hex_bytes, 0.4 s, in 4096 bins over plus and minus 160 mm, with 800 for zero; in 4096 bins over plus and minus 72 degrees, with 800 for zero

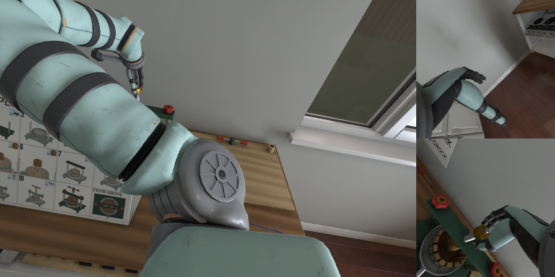R -204 289 589, 1 100 0, -8 0 100, 34, tips 13 16 104, 18 63 105, 3 63 105. L -351 274 -453, 0 100 0, 100 0 -9, 81, tips 13 10 103, 18 -89 104, 3 -89 105. Base. Head -85 38. Camera 1346, 10 62 78, 99 -16 0

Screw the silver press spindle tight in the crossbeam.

8008017FB80080133B937800800800800800800800800800800800800800800800000800800800800800800800800800800800800800800
